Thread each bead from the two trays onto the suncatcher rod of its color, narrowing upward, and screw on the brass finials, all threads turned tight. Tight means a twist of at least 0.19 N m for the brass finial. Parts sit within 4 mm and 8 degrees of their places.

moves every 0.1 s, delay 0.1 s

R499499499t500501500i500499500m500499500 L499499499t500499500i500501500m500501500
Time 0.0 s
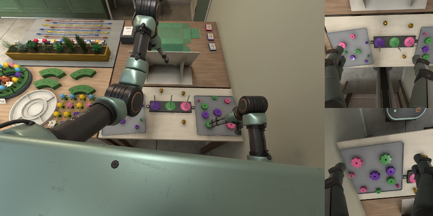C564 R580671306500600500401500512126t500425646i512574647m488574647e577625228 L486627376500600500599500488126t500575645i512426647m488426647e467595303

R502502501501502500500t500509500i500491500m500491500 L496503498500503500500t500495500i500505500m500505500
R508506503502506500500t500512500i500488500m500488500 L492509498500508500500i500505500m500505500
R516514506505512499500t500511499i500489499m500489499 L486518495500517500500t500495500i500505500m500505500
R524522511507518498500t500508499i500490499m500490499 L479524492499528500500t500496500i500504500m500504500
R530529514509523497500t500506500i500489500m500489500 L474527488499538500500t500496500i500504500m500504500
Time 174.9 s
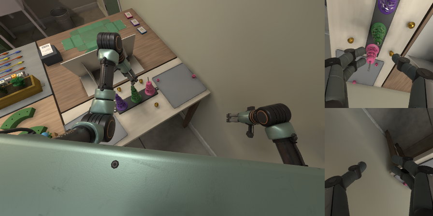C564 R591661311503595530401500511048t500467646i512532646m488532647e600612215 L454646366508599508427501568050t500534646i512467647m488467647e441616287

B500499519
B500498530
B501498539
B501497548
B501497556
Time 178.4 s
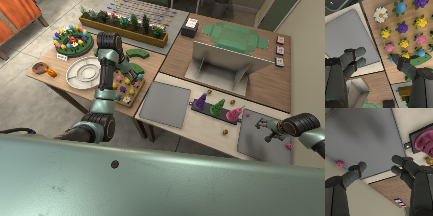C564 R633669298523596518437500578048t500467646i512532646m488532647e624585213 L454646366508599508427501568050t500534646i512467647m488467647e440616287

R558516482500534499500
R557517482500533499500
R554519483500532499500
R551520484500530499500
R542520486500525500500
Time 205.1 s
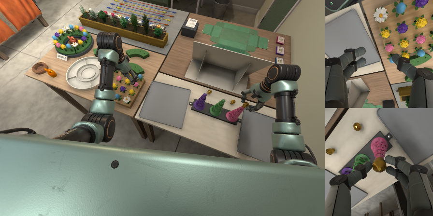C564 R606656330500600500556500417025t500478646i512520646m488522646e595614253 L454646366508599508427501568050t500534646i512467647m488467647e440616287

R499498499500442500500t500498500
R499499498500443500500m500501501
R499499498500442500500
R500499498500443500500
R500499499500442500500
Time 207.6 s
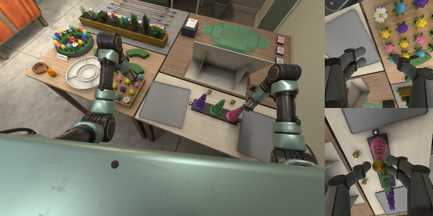C564 R607656330500600500449500414030t500476646i512523646m488523647e596614253 L454646366508599508427501568050t500534646i512467647m488467647e440616287

hold
hold
R500499499500502500500t500506500i500495500m500494500
R500499499500503500500
R500499499500504500500t500506500m500494500
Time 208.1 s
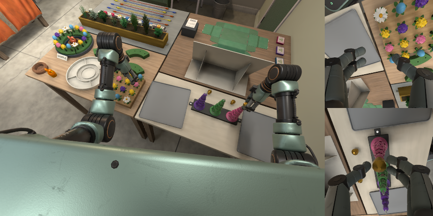C564 R607656330500600500454500411028t500477646i512522646m488522647e596614253 L454646366508599508427501568050t500534646i512467647m488467647e440616287

R500499499500506500500t500501500i500495500m500494500
R499499499500512500500t500502499i500499500m500498499
R499499499500520499500t500508497i500496499m500494498
R500499499500534499500t500515494i500491497m500490496
R500499499500548500500t500519492i500487495m500486495
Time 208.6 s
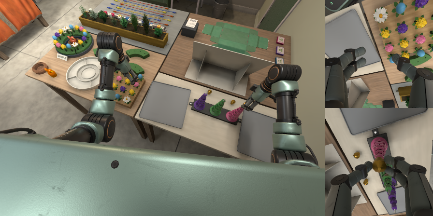C564 R607656330500600500438500422021t500480646i512518647m488518647e596614253 L454646366508599508427501568050t500534646i512467647m488467647e440616287

R500499498500556500500
R500499498500558500500m500486495
R499498498500557500500
R499498498500556500500
R499499498500557500500
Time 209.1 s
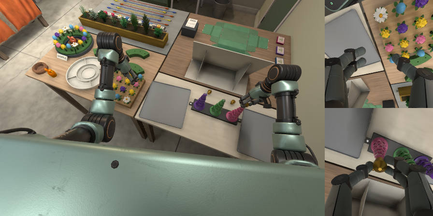C564 R607656330500600500400500507018t500482645i512517646m488517647e596614253 L454646366508599508427501568050t500534646i512467647m488467647e440616287

R499499498500557500500
R499498499500558499500
R499499499500558499500
R499499499500556500500
R499499499501556500500
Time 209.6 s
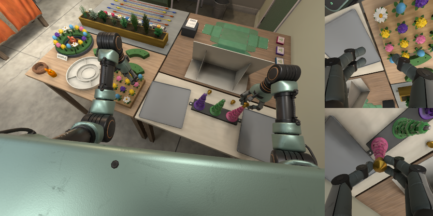C564 R607656330500600500456501590018t500482645i512517646m488517647e596614253 L454646366508599508427501568050t500534646i512467647m488467647e441616287

R499499499500556500500
R499499499500557500500
R499499499500556500500
R499499499500556500500
R499499500500558500500
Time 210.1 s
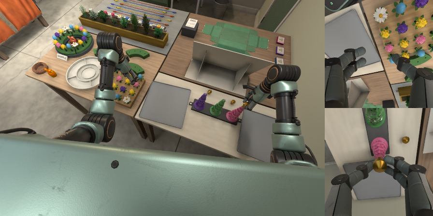C564 R606656330500600500555500584018t500482645i512517646m488517647e596614252 L454646366508599508427501568050t500534646i512467647m488467647e441616287

R500499500500557500500
R500499500500556500500
R500499499500557500500
R500499499500557500500
R500499499500557500500
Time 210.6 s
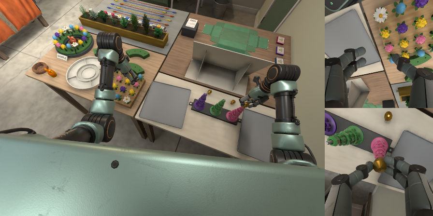C564 R606656330500600500600500494018t500482645i512517646m488517647e595614253 L454646366508599508427501568050t500534646i512467647m488467647e441616287

R500499499500557500500
R500499499500557500500
R500499499500557500500
R500499499500546500500
R500499499500535500500
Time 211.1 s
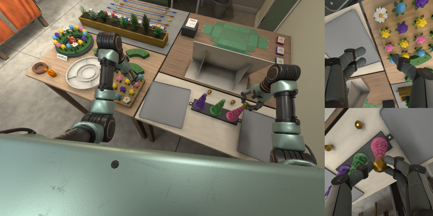C564 R606656330499600500545500411018t500482645i512517646m488517647e595614253 L454646366508599508427501568050t500534646i512467647m488467647e440616287

R500499499500520500500
R500498499500508500500
hold
hold
hold
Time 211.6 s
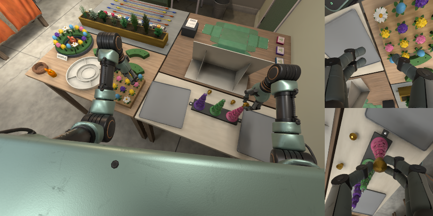C564 R607656330499600500512500401018t500482645i512517646m488517647e595614253 L454646366508599508427501568050t500534646i512467647m488467647e440616287

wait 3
R499498499500498500500t500510496i500492497m500491497
R499498499500496500500t500502500i500499500m500498500
R499498499501492500500t500499500i500501500m500501500
R499498499501485500500t500498500i500502500m500503500
R499499498500468500500t500497499i500503499m500504499
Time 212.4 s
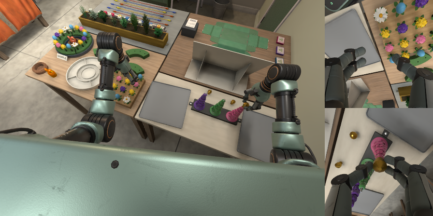C564 R606656331499600500519500402021t500481646i512518647m488518647e595614253 L454646366508599508427501568050t500534646i512467647m488467647e440616287

R499499499500453499500t500497500i500503500
R499499499500445500500t500497500
R499498498500442500500m500502500
R499498498500442500500i500501500
R499499498500441500500i500501500
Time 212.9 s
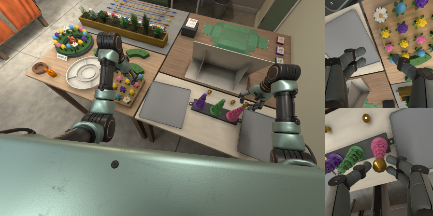C564 R606656330500600500585500447028t500477645i512522647m488522646e595614253 L454646366508599508427501568050t500534646i512467647m488467647e440616287

R499499498500442500500
R499499498500443500500
R499499498500442500500
R500499498500442500500
R500499498500443500500
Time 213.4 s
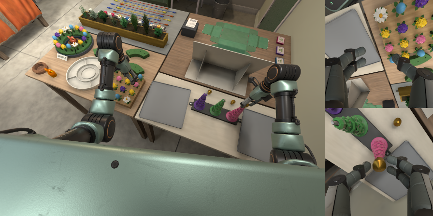C564 R606656330500600500587500549030t500476646i512522647m488523647e595614253 L454646366508599508427501568050t500534646i512467647m488467647e440616287

R500499499500443500500
R500499499500443500500
R500499499500442500500
R500499498500442500500
R500499499500443500500
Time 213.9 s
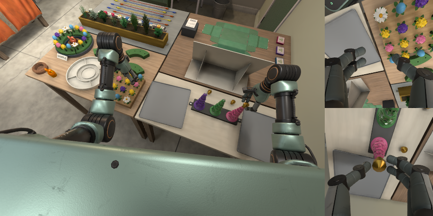C564 R607656330500600500499500600030t500476646i512522647m488523647e595614253 L454646366508599508427501568050t500534646i512467647m488467647e440616287

R500499499500442500500
R500499499500442500500
R500499499500442500500
R500499500500442500500
R500498500500442500500
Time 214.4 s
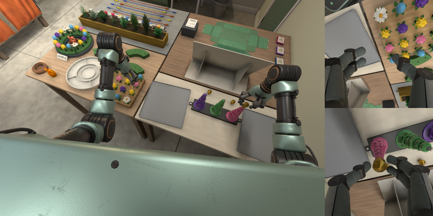C564 R607656330500600500412500548030t500476646i512522647m488523647e596614252 L454646366508599508427501568050t500534646i512467647m488467647e440616287

R499498500500442500500
R499499500500442500500
R499499500500442500500
R499499500501442500500
R499499499501452500500
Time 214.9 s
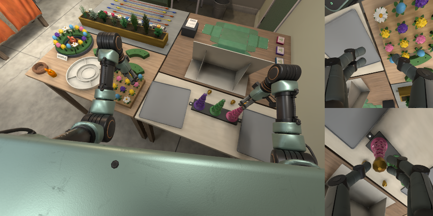C564 R607656330500600500415500447030t500476646i512522647m488523647e596614253 L454646366508599508427501568050t500534646i512467647m488467647e440616287

R499499499500465500500
R499498499500480499500
R499498499500493499500
R499499499500499500500
hold
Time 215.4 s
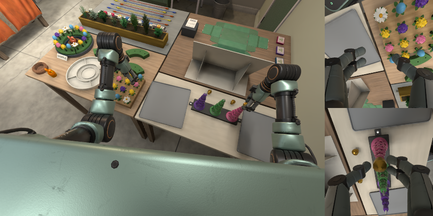C564 R607656330500600500455500410030t500476646i512522647m488523647e595614253 L454646366508599508427501568050t500534646i512467647m488467647e440616287

R500499499t500503500i500498500m500498500
R500499499500501500500t500505500i500495500m500495500
R500499498500503500500t500505500
R499498498500505500500t500505500i500495500m500495500
R499498499500506500500t500501500i500495500m500495500
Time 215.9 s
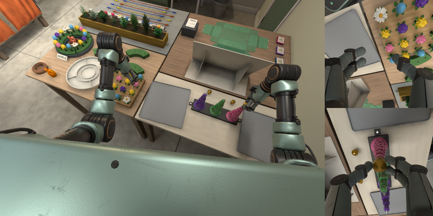C564 R607656330500600500453500412022t500480646i512519647m488519647e596614253 L454646366508599508427501568050t500534646i512467647m488467647e440616287

R500499499500510500500t500503499i500498499m500498499
R500499499500517500500t500510496i500494497m500494497
R500499499500532500500t500516494i500489496m500489496
R500499499500546500500t500518492i500487495m500487495
R500498498500554499500t500517493
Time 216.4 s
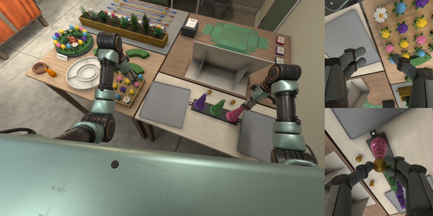C564 R607656330500600500424499435019t500482645i512517646m488518646e596614253 L454646366508599508427501568050t500534646i512467647m488467647e440616287

R499498498500557499500
R499498498501557500500
R499498498501557500500
R499498499500556500500
R499498499500556500500
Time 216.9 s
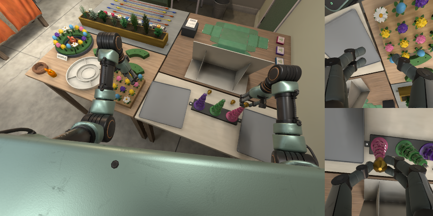C564 R607656330500600500406500533018t500482645i512517646m488518646e596614252 L454646366508599508427501568050t500534646i512467647m488467647e440616287

R499498499500557500500
R499498499500557500500
R499498499500558500500
R499498499500558499500
R499499500500557499500
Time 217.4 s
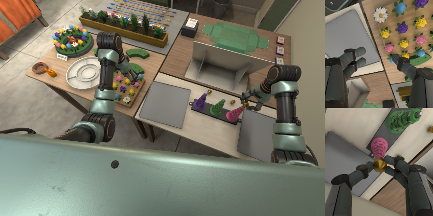C564 R607656330500600500481500598018t500482645i512517646m488518646e596614252 L454646366508599508427501568050t500534646i512467647m488467647e440616287

R499499500500557500500
R499498500500556500500
R500498500500557500500
R500499500500556500500
R500499500500558500500
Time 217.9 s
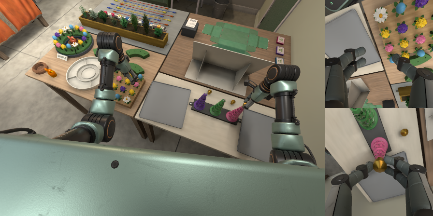C564 R606656330500600499576500565018t500482645i512517646m488517646e595614253 L454646366508599508427501568050t500534646i512467647m488467647e441616287

R500498499500558500500
R500498499500557500500
R500499499500557500500
R500499499500556499500
R500498499500556499500
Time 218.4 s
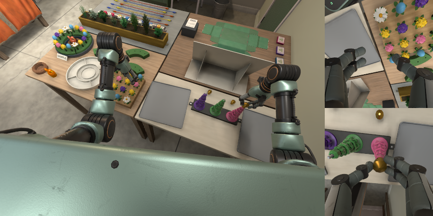C564 R606656330499600500594501467018t500482645i512517646m488518646e595614253 L454646366508599508427501568050t500534646i512467647m488467647e440616287

R500498499500558500500
R500499499500557500500i500488496m500488496
R500499499500549500500t500513495i500491497m500491497
R500498499500537500500t500514495i500490497m500489497
R500499499500523500500t500516493i500489496m500488496
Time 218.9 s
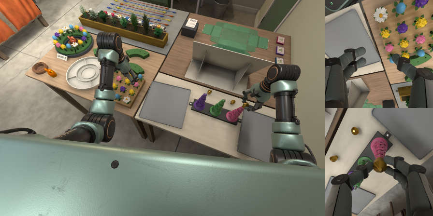C564 R607656330500600500527500404018t500482645i512516646m488518646e595614253 L454646366508599508427501568050t500534646i512467647m488467647e440616287

R499499499500495500500t500517493i500489496m500487495
Rm500486495
hold
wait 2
R498499498500498500500t500513495i500492497m500490497
R498499498501496499500t500504498i500497499m500497499
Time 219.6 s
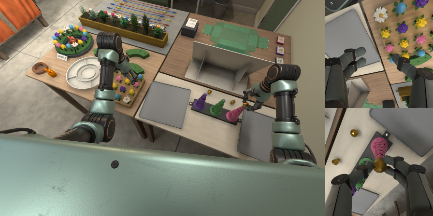C564 R607656331500600500526500403018t500482645i512516646m488518646e595614253 L454646366508599508427501568050t500534646i512467647m488467647e440616287

R498499498501492499500t500499500i500501500m500501500
R498499498500486500500t500498500i500502500m500502500
R498499498500474500500t500497500i500503500m500504500
R498499498500463500500t500497500i500503500
R499498499500458500500m500502500
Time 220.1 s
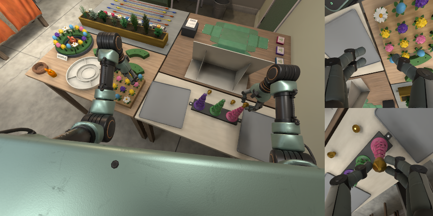C564 R606656330500600500547500412023t500479645i512519646m488520646e595614253 L454646366508599508427501568050t500534646i512467647m488467647e440616287

R499498499500456500500
R500499498500457500500i500502500
R500499498500457500500t500499500m500501500
R500499498500464500500
R499499499500471500500
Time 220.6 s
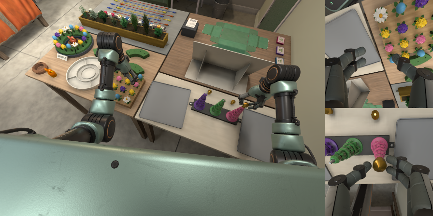C564 R606656330500600500596500471028t500477645i512522646m488522646e595614253 L454646366508599508427501568050t500534646i512467647m488467647e440616287

R499499499500483500500
hold
hold
R500498499500501500500t500504500i500496500m500496500
R500498499500502500500t500505500
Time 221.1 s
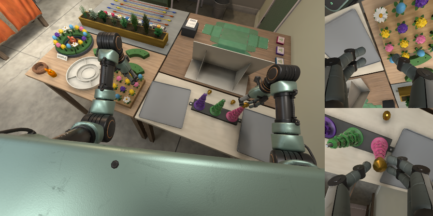C564 R606656330500600500600500499029t500476645i512522646m488523646e595614253 L454646366508599508427501568050t500534646i512467647m488467647e440616287

R500499499500504500500t500505500i500496500m500496500
R499499499500506500500t500505500i500496500m500496500
R499499499500512500500t500500499i500495500m500496500
R500499499501517500500t500501499i500499500m500499500
R500499499500518500500t500511496i500493497m500493497
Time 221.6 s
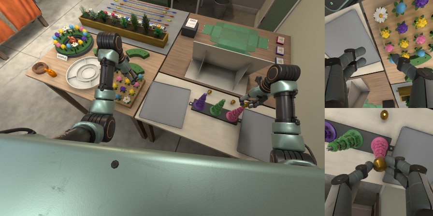C564 R606656330500600500599500488021t500480646i512518647m488518647e595614253 L454646366508599508427501568050t500534646i512467647m488467647e440616287

R499499498500518500500t500521492i500487495m500486495
R499499499500522500500t500527487i500482492m500481492
R500499499500525499500t500525488
R500499499500526499500i500482492
R500498499500526500500
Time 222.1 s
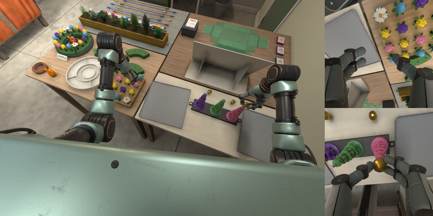C564 R606656330500600500588500452017t500483645i512517646m488517646e595614253 L454646366508599508427501568050t500534646i512467647m488467647e441616287

R500498499500522500500
R500498498500515500500
R500498498500509500500
hold
hold
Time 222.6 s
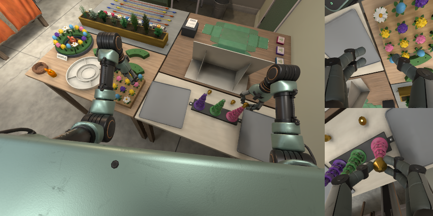C564 R606656330500600500568500426017t500483645i512516646m488517646e595614253 L454646366508599508427501568050t500534646i512467647m488467647e440616287

R500499498t500519492i500486495m500486495
Rt500506498i500495499m500495499
Rt500499500i500501500m500501500
Rt500498500i500502500m500502500
R499498498t500498500i500504500m500503500
R499496499t500497500i500504500m500504500
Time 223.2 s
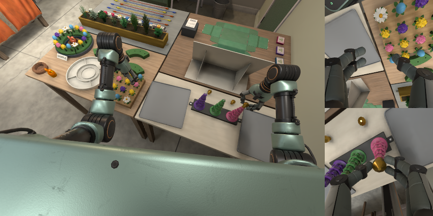C564 R606656330500600500567500426022t500479645i512518646m488519646e595614253 L454646366508599508427501568050t500534646i512467647m488467647e440616287

R499491499t500488500i500512500m500511500
R500484499
R501475497501500499500t500492500
R503468494502500499500
R507468489502500498500m500502500
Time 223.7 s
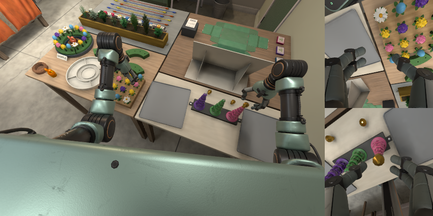C564 R607648330501600501567500426045t500468646i512530646m488530646e597613253 L454646366508599508427501568050t500534646i512467647m488467647e440616287

R512473483502500498500
R515483480500500500500
R516491479497500502500
R512497484
R507499490499500502500
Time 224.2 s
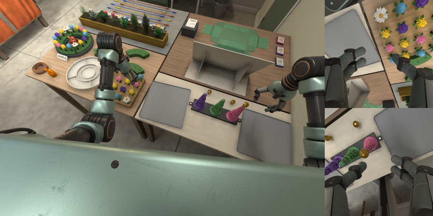C564 R614639321501600500567500426046t500468646i512531646m488531646e610605246 L454646366508599508427501568050t500534646i512467647m488467647e440616287

R503499495
hold
hold
hold
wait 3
R499500499
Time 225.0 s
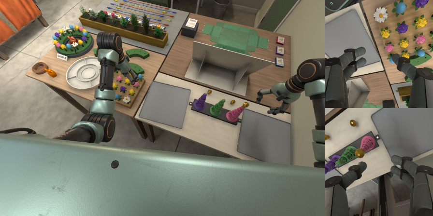C564 R615639319500600500567500426046t500468646i512531646m488531646e614602243 L454646366508599508427501568050t500534646i512467647m488467647e440616287

hold
R499499498
hold
B500500501
B500500509
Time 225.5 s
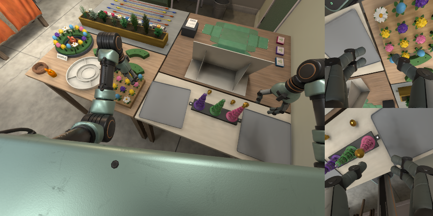C564 R615639319500600500567500426046t500468646i512531646m488531646e614602242 L454646366508599508427501568050t500534646i512467647m488467647e440616287

B500500525
B500500542
B501500554
B501500562
B501500566
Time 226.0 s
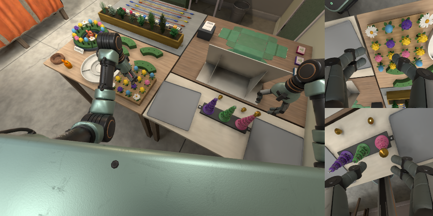C564 R615639319500600500567500426046t500468646i512531646m488531646e614602240 L454646366508599508427500568050t500534646i512467647m488467647e442616288

B500500563
B500500557
B500500543
B500500527
B500500510
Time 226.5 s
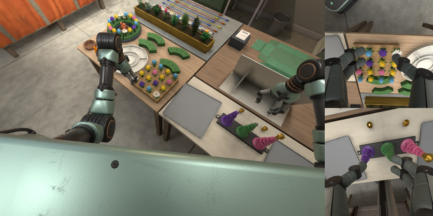C564 R615639319500600500567500426046t500468646i512531646m488531646e615602241 L454646366508599508427501568050t500534646i512467647m488467647e441616287

hold
hold
hold
hold
hold
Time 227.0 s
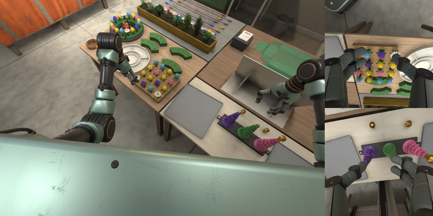C564 R615639319500600500567500426046t500468646i512531646m488531646e614602242 L454646366508599508427501568050t500534646i512467647m488467647e440616287

R500502500500494500500
R501507502500486500500
R503514505500475500500
R504519507500466500500
R505523509500459500500
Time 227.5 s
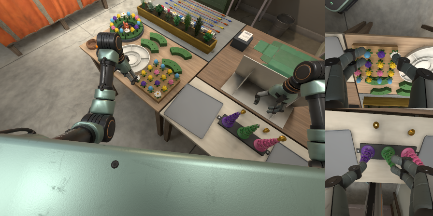C564 R616644321499600500584500446046t500468646i512531646m488531646e612604244 L454646366508599508427501568050t500534646i512467647m488467647e440616287

R505526510501455500500
R506527510501453500500
R506527510501452499500
R505527510501452499500
R505526510501452500500
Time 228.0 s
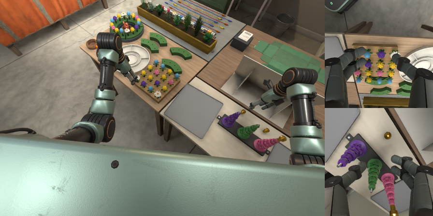C564 R620659327499600500596501527046t500468646i512531646m488531646e605609249 L454646366508599508427501568050t500534646i512467647m488467647e440616287

R506526509500453500500
R506527509500452499500
R505527509501453499500
R505526509501453500500
R505526509501454500500
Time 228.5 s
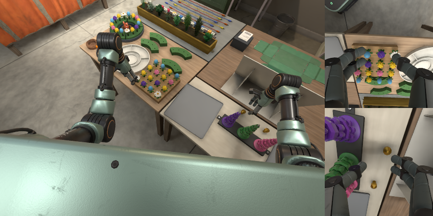C564 R623674332499600500540501591046t500468646i512531646m488531646e599611256 L454646366508599508427501568050t500534646i512467647m488467647e440616287

R505524509501457500500
R504520506500463499500
R502516505500470499500
R502511503501479500500
R501506502501486500500
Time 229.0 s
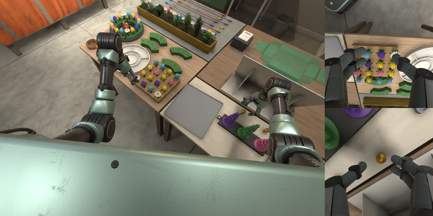C564 R626686337500600499474500597046t500468646i512531646m488531646e595609265 L454646366508599508427501568050t500534646i512467647m488467647e440616287

R500502500
hold
R499499499500500500500
hold
hold
R500503499500494499500t500504500i500496500m500496500
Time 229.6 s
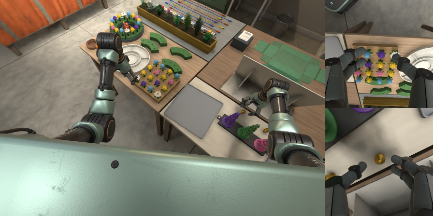C564 R626687337499600500466500594046t500468646i512531646m488531646e594609267 L454646366508599508427501568050t500534646i512467647m488467647e440616287

R500507499500488499500t500505500m500495500
R500509499500486500500t500505500i500496500
R500510499501486500500t500505500i500496500m500495500
R500512499501491500500t500505500i500496500m500496500
R500512499t500505500i500496500m500496500
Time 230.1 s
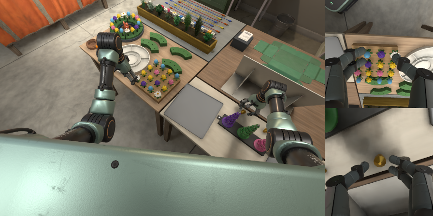C564 R626691337500600500449500586036t500473646i512526646m488526646e593608269 L454646366508599508427501568050t500534646i512467647m488467647e440616287

R499508499t500505500i500496500m500496500
R499504499t500505500i500496500m500496500
Rt500505500i500496500m500496500
Rt500505500i500496500m500496500
Rt500501500i500496500m500496500
